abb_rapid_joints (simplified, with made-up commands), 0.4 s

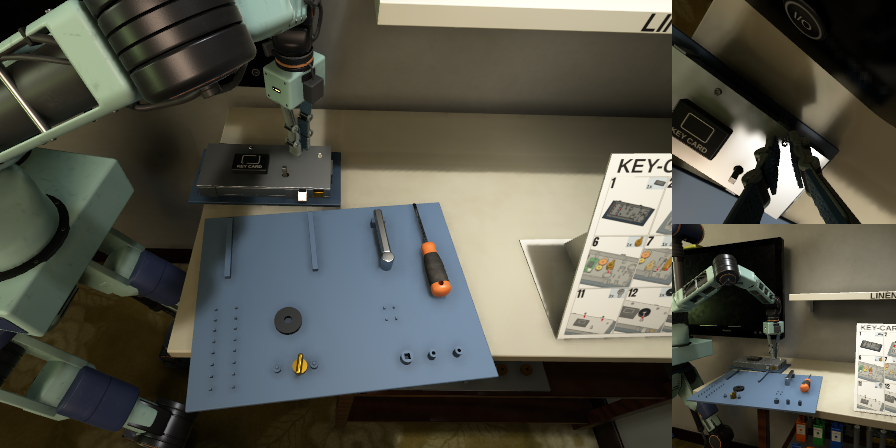R joints 0 61 71 106 -65 66 -56, 350 359 60, 0 1 -100, 48 88 1, 14. Torso joints 308. Base. Camera 506 -229 613, -7 59 -81, 99 16 3
MoveAbsJ [0.5,61.0,71.5,106.3,-65.2,66.0,-55.5], v10, fine, tool0;
g_MoveTo 14.5;
Set_torso [308.0];
Set_base [0.0,0.0,0.0];

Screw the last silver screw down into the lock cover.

MoveAbsJ [1.9,65.4,75.5,106.5,-69.4,69.8,-94.2], v50, fine, tool0;
g_MoveTo 0.0;
Set_base [0.1,0.0,0.0];
